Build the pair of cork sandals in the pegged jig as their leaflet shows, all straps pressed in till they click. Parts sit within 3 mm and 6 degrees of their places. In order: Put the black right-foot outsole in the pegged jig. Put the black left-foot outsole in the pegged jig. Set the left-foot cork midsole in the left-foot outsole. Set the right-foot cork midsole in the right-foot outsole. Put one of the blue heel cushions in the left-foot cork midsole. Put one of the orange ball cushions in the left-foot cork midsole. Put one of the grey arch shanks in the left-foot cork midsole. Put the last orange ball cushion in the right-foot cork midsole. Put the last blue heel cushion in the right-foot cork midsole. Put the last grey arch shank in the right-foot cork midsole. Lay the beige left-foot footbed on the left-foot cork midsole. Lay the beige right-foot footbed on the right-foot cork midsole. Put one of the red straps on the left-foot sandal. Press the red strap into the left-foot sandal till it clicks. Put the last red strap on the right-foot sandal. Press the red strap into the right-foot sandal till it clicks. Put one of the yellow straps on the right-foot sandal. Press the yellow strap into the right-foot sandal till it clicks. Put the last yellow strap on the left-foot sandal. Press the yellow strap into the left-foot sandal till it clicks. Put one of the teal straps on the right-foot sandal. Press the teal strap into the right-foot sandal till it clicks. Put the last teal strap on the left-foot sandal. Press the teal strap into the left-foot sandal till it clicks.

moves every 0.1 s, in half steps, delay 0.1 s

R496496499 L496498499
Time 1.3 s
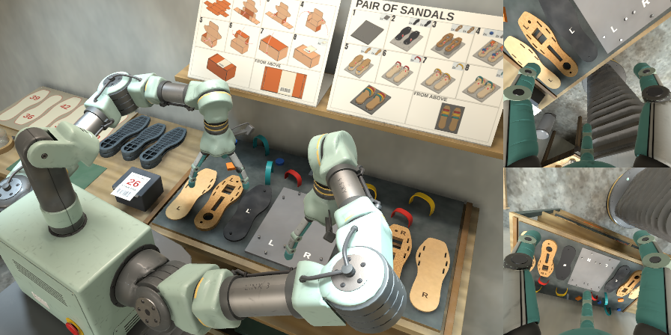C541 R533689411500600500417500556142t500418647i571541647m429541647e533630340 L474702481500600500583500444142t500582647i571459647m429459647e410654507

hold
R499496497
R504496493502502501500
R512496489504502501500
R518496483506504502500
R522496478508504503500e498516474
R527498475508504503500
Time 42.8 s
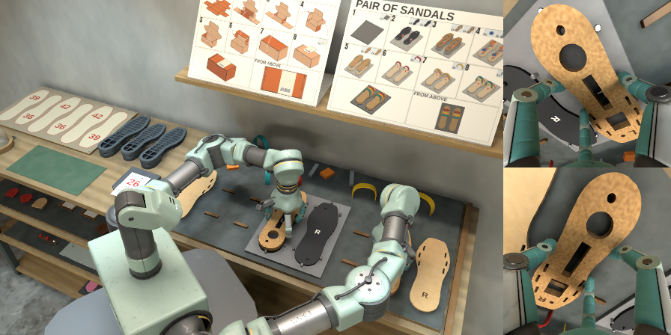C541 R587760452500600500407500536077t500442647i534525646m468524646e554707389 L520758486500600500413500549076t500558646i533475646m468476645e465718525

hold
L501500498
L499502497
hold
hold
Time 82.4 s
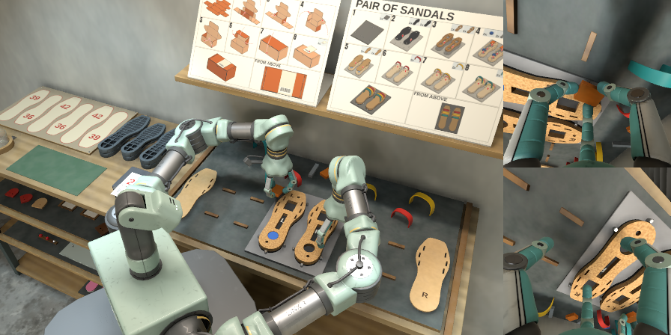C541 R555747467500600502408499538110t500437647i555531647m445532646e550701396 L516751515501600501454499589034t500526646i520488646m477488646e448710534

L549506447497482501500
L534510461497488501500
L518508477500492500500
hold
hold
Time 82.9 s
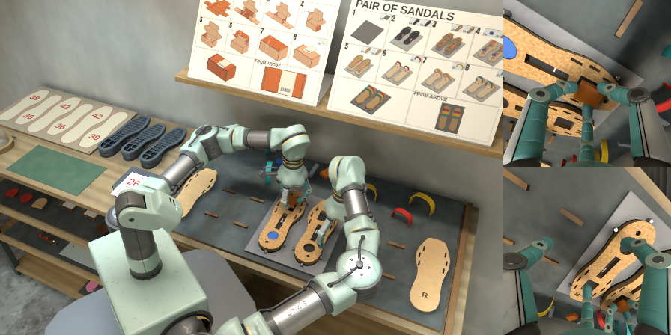C541 R555747467500600502408499538110t500437647i555531647m445532646e550701396 L525752505499600500444500583035t500526646i522489646m477488646e461711528

hold
hold
hold
L498498499
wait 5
L495502496504502489500
L493508496509504480500
L493510496509504480500
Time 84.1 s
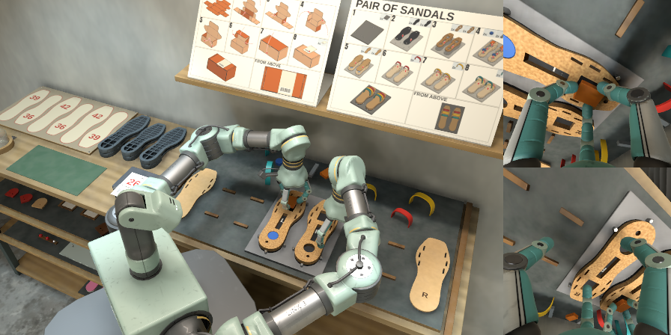C541 R555747467500600502408499538110t500437647i555531647m445532646e550701396 L525753505501600500444500583035t500526646i522489646m477488646e461712528

L496508494
L494504494i499500500
L492502493499500502500
L495502496498500512500
L501506498496500524500
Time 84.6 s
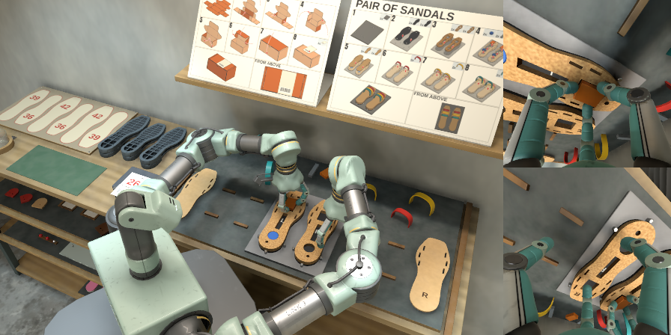C541 R555747467500600502408499538110t500437647i555531647m445532646e550701396 L524755505510599504446502584034t500526646i521488646m477488646e457715530

L504504499497500522500
L504504499t500496498i500501500m505505498
Lt500495498i499502500m506505498
hold
hold
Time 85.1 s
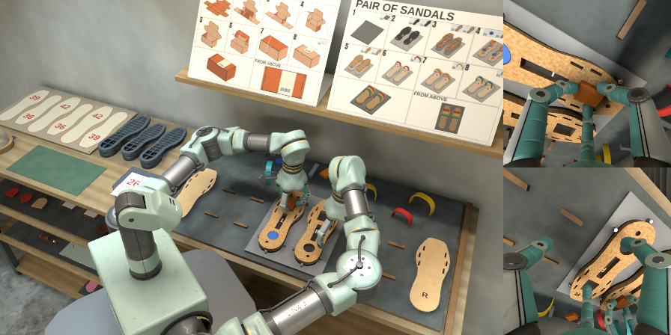C541 R555747467500600502408499538110t500437647i555531647m445532646e550701396 L524755505499600502446498584034t500526646i521489646m477488646e461712528

Lt500497499i499501500m503502499
Lt500501500i499500500m500501500
Lt500502500i501499500m498499500
Li502499500
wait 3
Li502499501m498499501
L499498497m497499501
L499490497
L499484497i503498501
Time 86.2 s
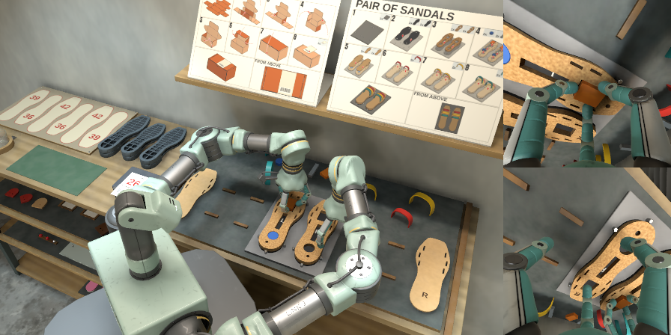C541 R555747467500600502408499538110t500437647i555531647m445532646e550701396 L524755505499600502446497584037t500528646i522488645m477487645e461713528

L499476497i502499501
L499476497i502499500m500499500
L499482497t500501500i501499500
Li501499500
Lt500501501
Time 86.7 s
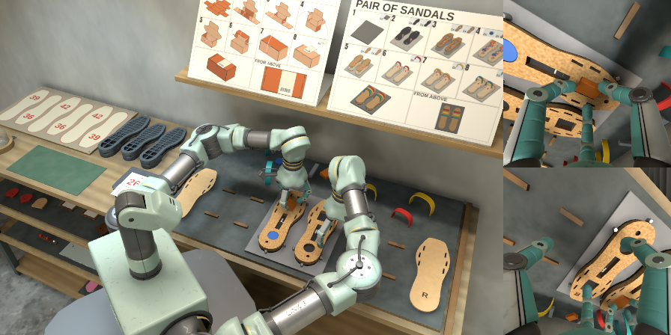C541 R555747467500600502408499538110t500437647i555531647m445532646e550701396 L524752505499600502446497584040t500528646i525487646m475486646e461710528

Lt500501501
Lm500500501
L496494499i501499500
L485484501501500503500
L470474507503500505500
L451470513503500509500e471464511
L437478519504498512500
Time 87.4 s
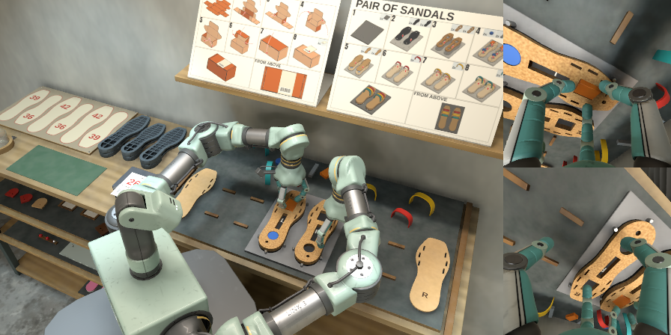C541 R555747467500600502408499538110t500437647i555531647m445532646e550701396 L521750506497600503446496584042t500529647i526485646m475486647e460708528

L437498517504500514500
L447520512504500514500
L466534506504500512500
L483536501
L497524495503500505500
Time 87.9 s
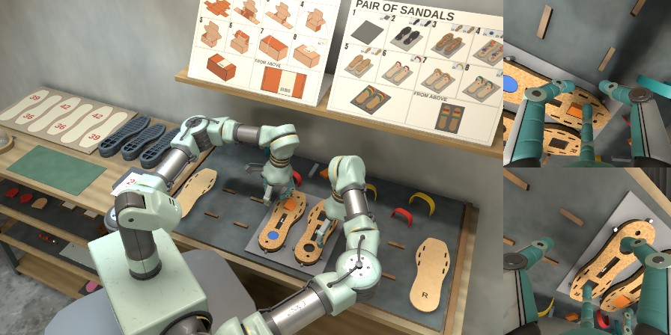C541 R555747467500600502408499538110t500437647i555531647m445532646e550701396 L510752509488599506446489584042t500529647i526485646m475486647e453705531

L507510492
L510500491
L511498491m499499500
L511498491m499498500
L511498491
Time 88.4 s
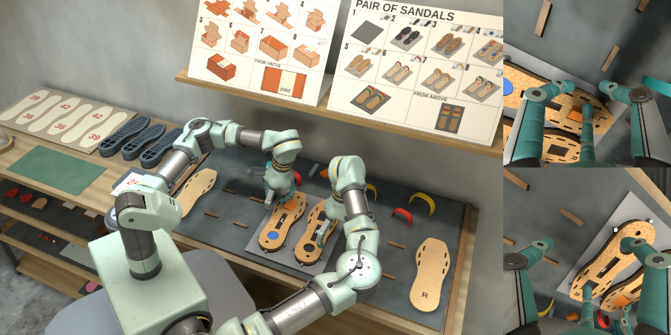C541 R555747467500600502408499538110t500437647i555531647m445532646e550701396 L512754508487599506446487583042t500529647i526485646m475487647e455706531

hold
L504496495m497497501
L496494499m497496501
L491490503m496495501
L489482502
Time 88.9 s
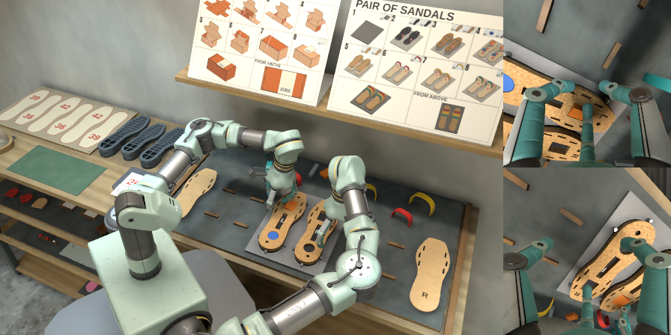C541 R555747467500600502408499538110t500437647i555531647m445532646e550701396 L513754508487599506446487583041t500529647i526485646m476487646e457706530

L491474501m497497501
L496476499m500501500
L499484497
hold
Lm501501500
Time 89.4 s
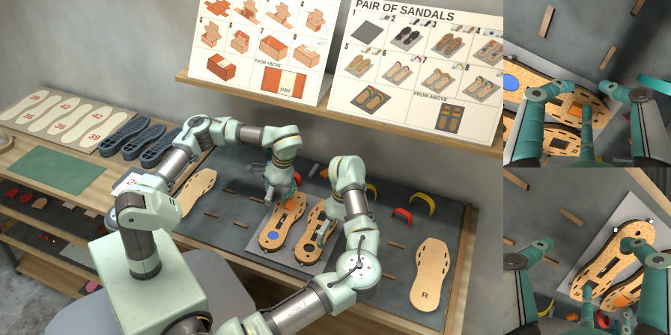C541 R555747467500600502408499538110t500437647i555531647m445532646e550701396 L512750508487599506446487584043t500529647i526485646m474485647e455704530

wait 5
L506498496499500497500t500494500i496502500m504503500
L512498496497500495500
L518498496496500492500t500494500m504503500
L521498494496500492500t500494500i496502501m505502500
L523498495497500491500t500494500m505502500
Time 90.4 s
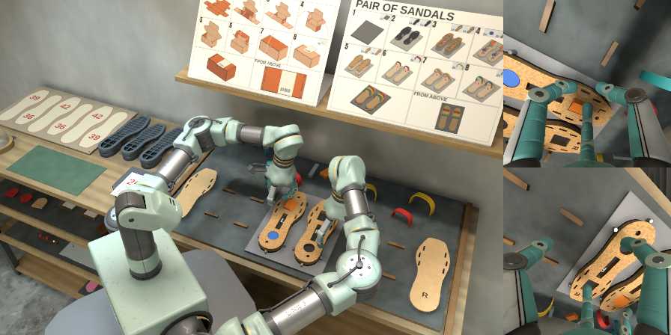C541 R555747467500600502408499538110t500437647i555531647m445532646e550701396 L514750508489599505446490584033t500523647i522487646m478488647e456705530

L522498492496500492500t500494500i496502500m505502500
L521500494496500492500t500494500i495503500m505503500
L521498494496500492500t500494500i495503500m505503500
L521498494497500491500t500494500i495503500m505503500
L521498494497500491500t500494500i495503500m505503500
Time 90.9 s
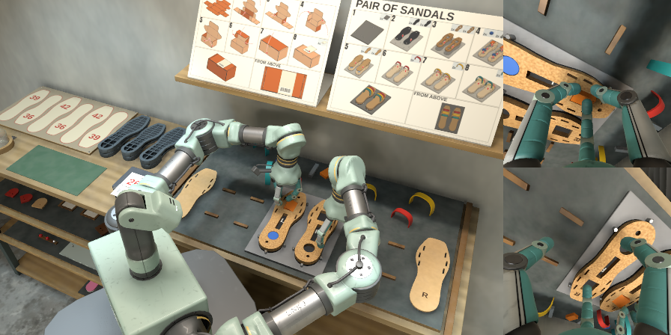C541 R555747467500600502408499538110t500437647i555531647m445532646e550701396 L519751507495600502446495584017t500514647i516491647m485491647e457707530

L521500494497500491500t500494500i495503500m505503500
L518502496t500494500i495503500m505503500
L514508496497500495500t500495500i495503500m505503500
L508516496i494503499m505503499
L501520496i494503499m505503499
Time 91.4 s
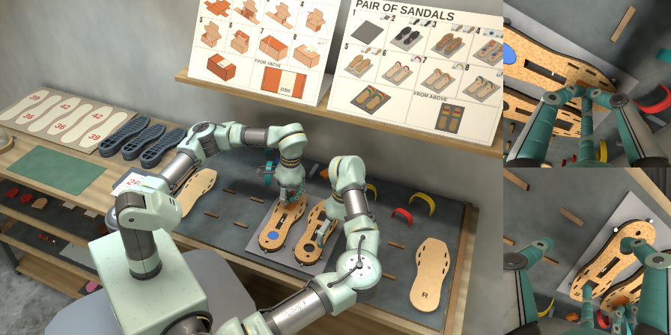C541 R555747467500600502408499538110t500437647i555531647m445532646e550701396 L523752506500600500446500584002t500506647i510494647m491495647e459709529

L499522497t500498499i496503499m503502499
L499530497t500495497i494504496m506504496
L499536497t500491495i490507493m512507493
L499542497t500488494i486509491m515510490
L499546497
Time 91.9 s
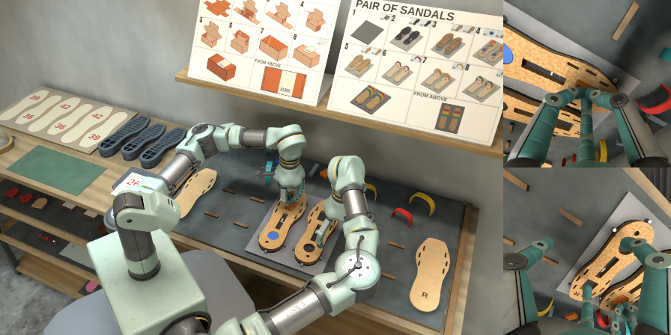C541 R555747467500600502408499538110t500437647i555531647m445532646e550701396 L523753506501600500445501584000t500504645i506494646m493494647e458710529

L499548497
L499552497
hold
hold
Li488511492
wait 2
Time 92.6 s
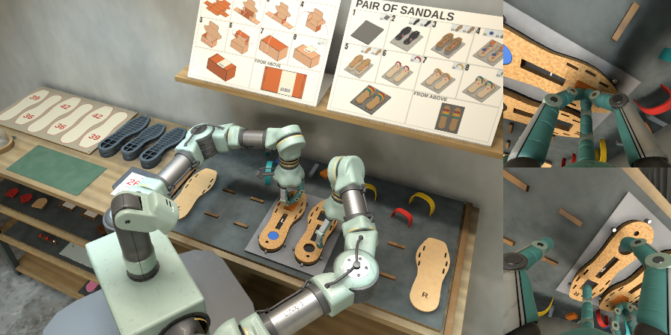C541 R555747466500600502408499538110t500437647i555531647m445532646e550701397 L523753507502600500445501584000t500502644i505493646m493494647e458711529

L501540496t500493497i490510493m512509492
L501528496t500502500i498505497m504504496
L501512496t500512502i507500500m495499499
L499492496t500515502i510498501m491497500
L499470497t500516504i510498502
L496450499t500516504i509497502
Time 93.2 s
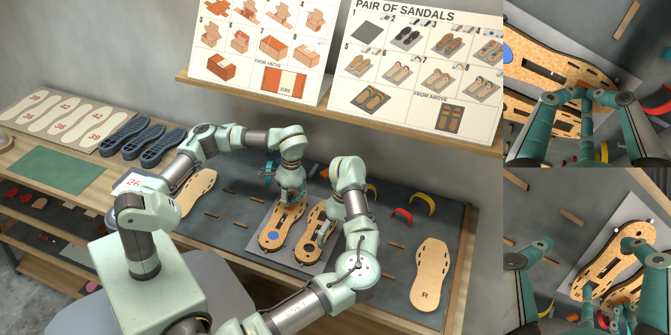C541 R555748467500600502408499538110t500437647i555531647m445532646e550701397 L524753506500600500446500584009t500510644i511493645m488493646e459710529

L495442496t500507502i504499501
L495448496t500500499i501499500
L497468495t500497500
hold
Lt500498500
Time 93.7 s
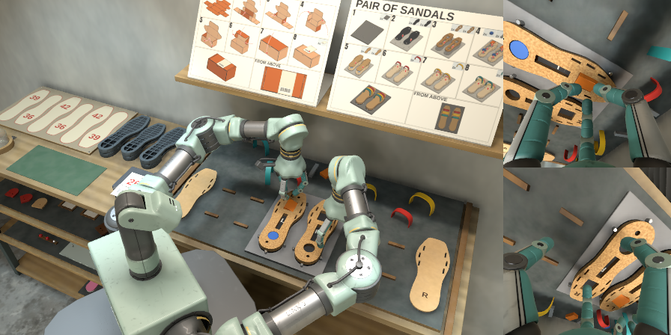C541 R555747467500600502408499538110t500437647i555531647m445532646e550701396 L523744506500600499446501584021t500519647i516491647m484491647e459704528

hold
hold
L499500497504492506500t500504500i503498500m497498500
L498506499507482511500t500512500i511494500m489494500
L498512499511468516500t500518500i515491500m485491500
L496514499514460520500t500514500
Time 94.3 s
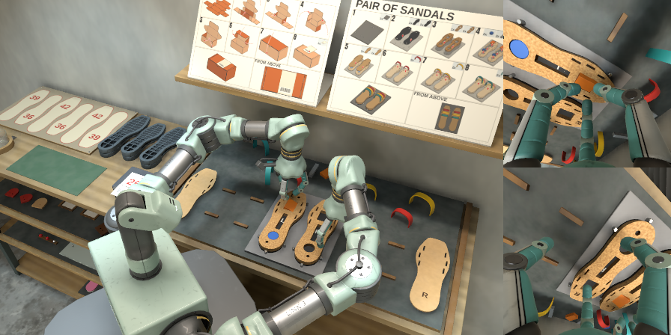C541 R555747467500600502408499538110t500437647i555531647m445532646e550701396 L523744506498600501443498582027t500522647i518489646m482489647e460703527

L496516499518452523500e537480472
L494516498520450523500e541472467
L496516501521452520500e541472467
L496514501521458518500e535482470
L496510501517468512500e529486476
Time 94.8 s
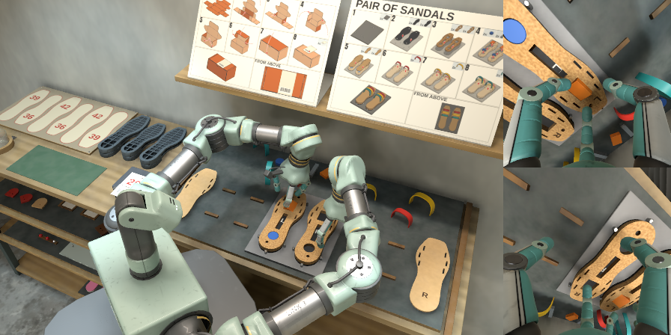C541 R555747467500600502408499538110t500437647i555531647m445532646e550701396 L522748507481598509421479558055t500536647i531482647m469482647e466698522

L496508499513476511500e524490479
L496504499
hold
hold
hold
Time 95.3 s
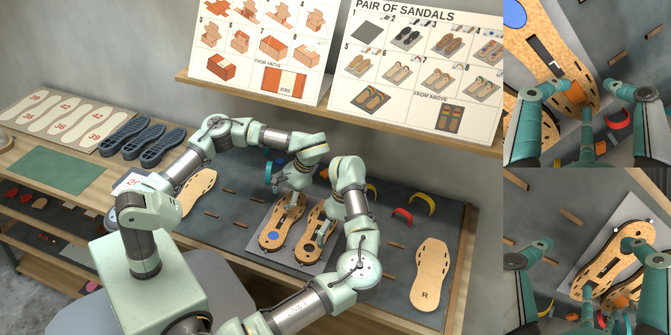C541 R555747467500600502408499538110t500437647i555531647m445532646e550701396 L521750508472595514415469542056t500536647i531482647m469482647e470696519

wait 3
L494508500
L491518501501500498500
L489522502
L491520501
hold
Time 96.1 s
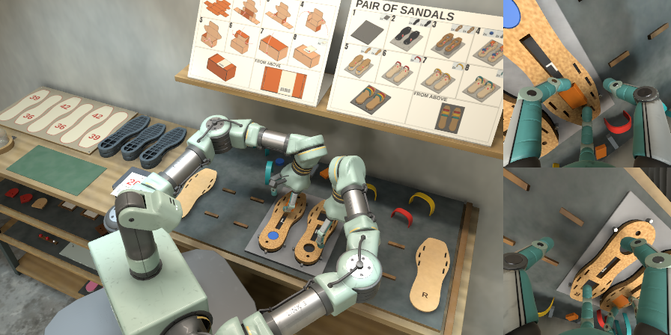C541 R555747467500600502408499538110t500437647i555531647m445532646e550701396 L520753508473595514415469542056t500536647i531482647m469482647e469698520

hold
hold
hold
Lt500495500i497502501m504502500
Li492505501m505502500
Lt500494500i496502501m505502500
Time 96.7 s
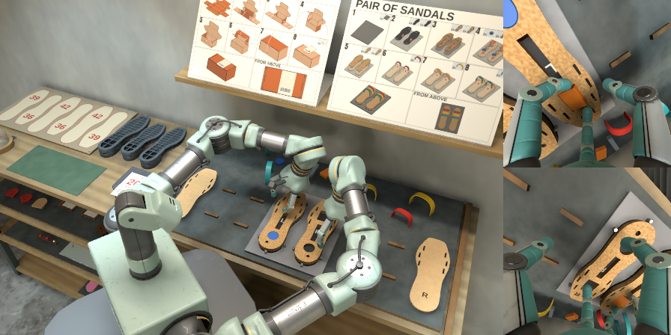C541 R555747467500600502408499538110t500437647i555531647m445532646e550701396 L520754508473595514415470542052t500534647i530483646m470483647e469699521

Lt500494500i496502500m505502500
Lt500498499m502501499
Lt500497499i493503498m507503498
Lt500497498i491504497m508504497
L498500499500500500500
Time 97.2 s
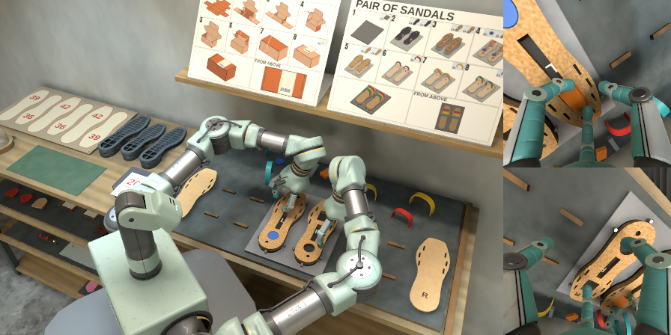C541 R555747467500600502408499538110t500437647i555531647m445532646e550701396 L520754508473595514415469542043t500528646i527486647m472485646e469699521

L498500499i492502498
hold
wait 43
L496498501496500494500
L494498500494500487500
L491498501489500477500
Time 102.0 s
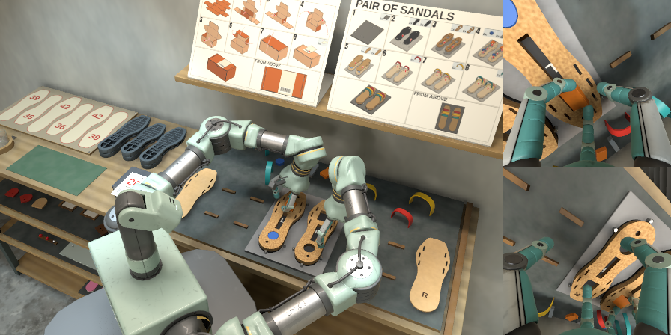C541 R555747467500600502408499538110t500437647i555531647m445532646e550701396 L520754508473595514415470543040t500525645i526488646m472487646e468699521

L489498501486500472500
L491498503485500470500
L491498501486500472500
L496498501492500480500
hold
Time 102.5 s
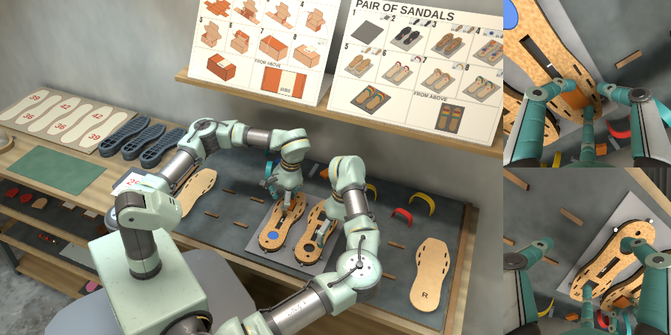C541 R555747467500600502408499538110t500437647i555531647m445532646e550701396 L519754509491600504411490544040t500525645i526488646m472487646e458706529

hold
hold
hold
hold
hold
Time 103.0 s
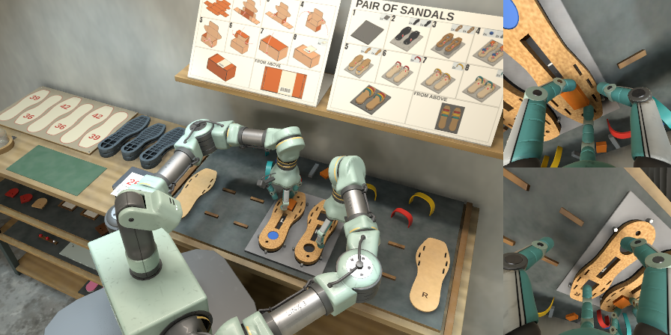C541 R555747467500600502408499538110t500437647i555531647m445532646e550701396 L519754509496600503411495544040t500525645i526488646m473487646e456708530

hold
hold
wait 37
L499496497499498497500
L499496496497498495500
L499496496496498492500
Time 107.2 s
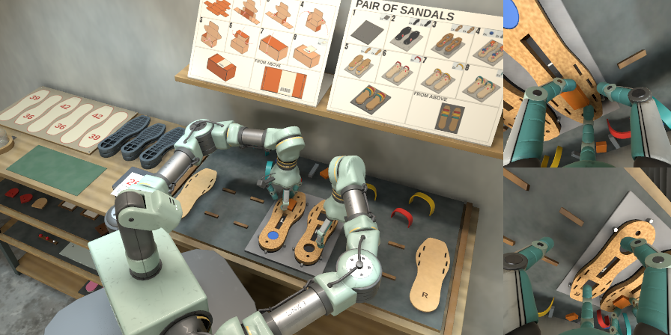C541 R555747467500600502408499538110t500437647i555531647m445532646e550701396 L519754509496600502410495544040t500525645i526488646m473487646e456708530

L499496496495498490500
L499498497495498490500
L499498497495500490500
L499500497496500492500
L499500497498500493500
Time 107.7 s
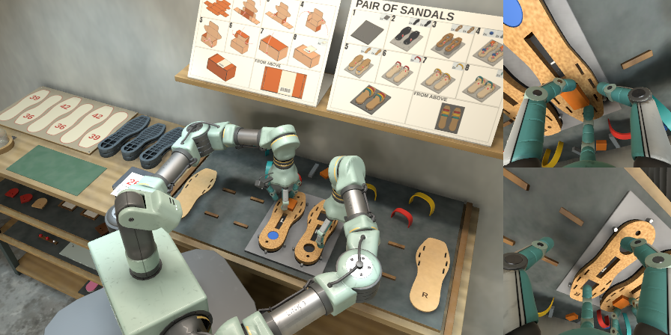C541 R555747467500600502408499538110t500437647i555531647m445532646e550701396 L519754508503600499410503543040t500525645i526488646m473487646e453711532

L499502497498500493500
L496502499498500493500
L496500499497500495500
hold
hold
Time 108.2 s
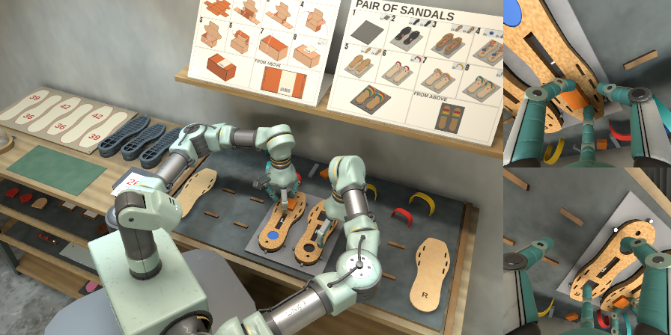C541 R555747467500600502408499538110t500437647i555531647m445532646e550701396 L519755508507600497410508543040t500525645i526488646m473487646e451713533

hold
L499498497
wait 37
L497502497497500495500
L496504499494500492500
L496504499494500492500
L496502499
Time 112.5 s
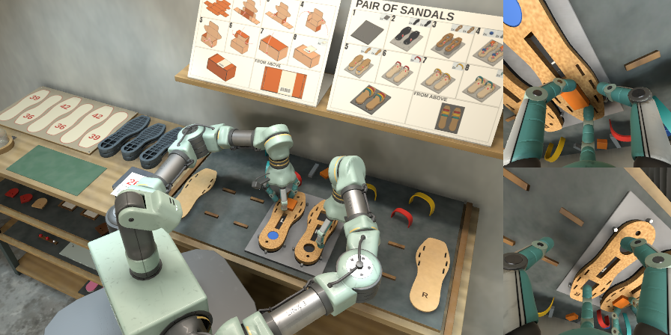C541 R555747467500600502408499538110t500437647i555531647m445532646e550701396 L519755508510599495410511543040t500525645i526488646m472487646e450714534

hold
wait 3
Lt500501501i494501499m506501499
Lt500505501i499498499m502499500
Lt500508501i503496500m499497500
Lt500508501i503496500m498496500
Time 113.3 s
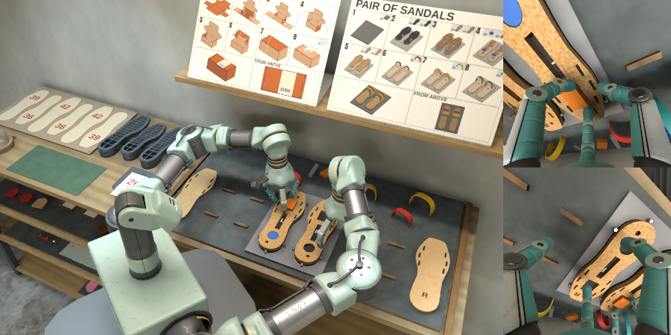C541 R555747467500600502408499538110t500437647i555531647m445532646e550701396 L519755508512599494411513543043t500528646i527487646m472486646e448716534

Li503496501m498496501
Li503497501
Li503497501m499497501
Lm499497501
L501494496
L501488496
L501480496
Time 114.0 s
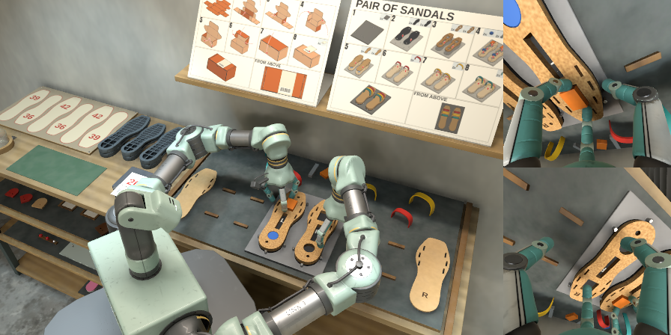C541 R555747467500600502408499538110t500437647i555531647m445532646e550701396 L519755509511599494410513543052t500534646i530482647m471483646e448716534

L499472497i500501500m499500500
L499476497i499501500m500501500
L499484497
hold
hold
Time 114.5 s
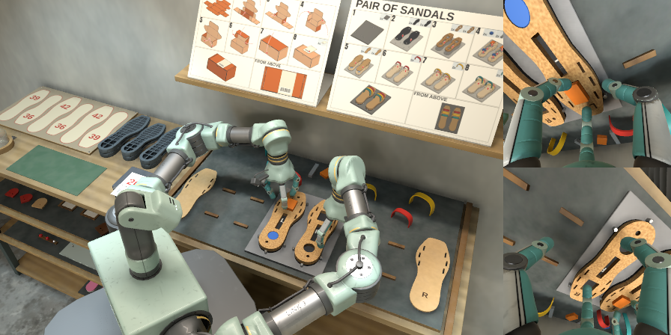C541 R555747467500600502408499538110t500437647i555531647m445532646e550701396 L519752508511599494411513543053t500534646i530483647m470482647e449713534

L501496496t500499501i498501500m502502500
L504496495501500503500t500496501i495503500m505503500
L506496494503500505500t500495500
L508498494t500494500i495503500m505503500
L508498494503500505500t500494500i495503500m505503500
L508498494503500505500t500494500i495503500m505503500
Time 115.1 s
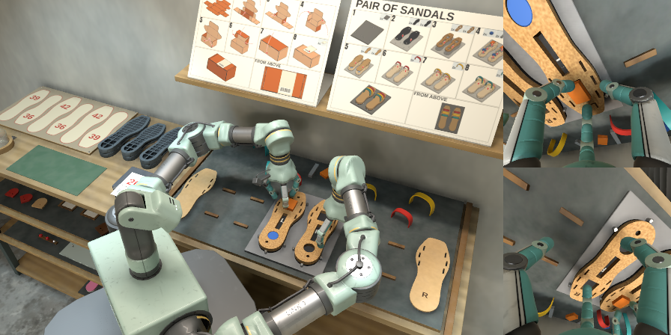C541 R555747467500600502408499538110t500437647i555531647m445532646e550701396 L520752508509599495410510543043t500530647i525485647m474485647e451712533

L508498494504500506500t500494500i495503500m505503500
L509498492t500494500i495503500m505503500
L508498494503500505500t500494500i495503500m505503500
L506498494503500505500t500494500i495503500m505503500
L506498494503500505500t500494500i495503500m505503500
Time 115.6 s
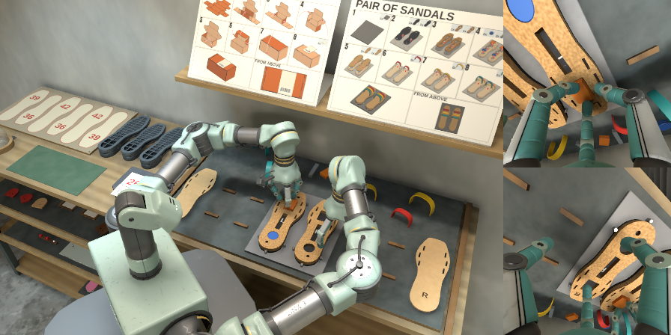C541 R555747467500600502408499538110t500437647i555531647m445532646e550701396 L522752507506600497410507543026t500520647i518489647m481489647e454711532

L507498492503500503500t500494500i495503500m505503500
L508498494503500503500t500494500i495503500m505503500
L508498494503500505500t500494499i495503499m506503499
L508498494503500505500t500494499i495503499m506503499
L506498494503500505500t500494500i495503500m505503500
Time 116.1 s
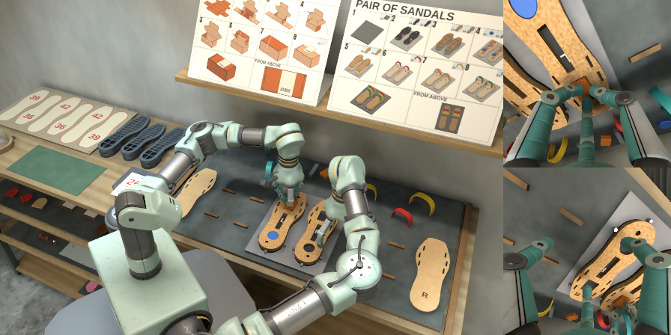C541 R555747467500600502408499538110t500437647i555531647m445532646e550701396 L523752507503600499410503543009t500511647i511493647m488493647e457709530

L504502495503500503500i496502500m504503500
L501508496t500496500i496503500m504503500
L501516496t500497499i497502498m503502498
L501522498t500493497i492505495m508505495
L501528498t500489494i487508491m513508491
